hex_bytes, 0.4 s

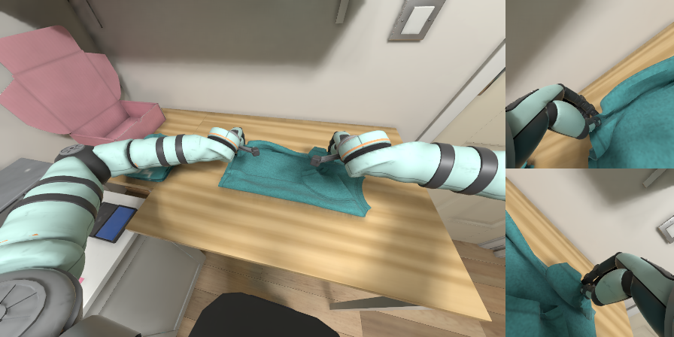R 215 361 355, 7 95 29, 26 -30 92, 0, tips 14 40 102, 19 47 106, 4 37 101. L -60 403 453, 11 94 31, 3 31 -95, 0, tips 16 -38 102, 18 -49 105, 4 -44 103. Base. Camera 441, -4 76 65, 100 5 0

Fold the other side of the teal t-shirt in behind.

7FF68785774782177CFFF8008008008008008008008008007E585B8078A888891CFFF800800800800800800800800800800800800
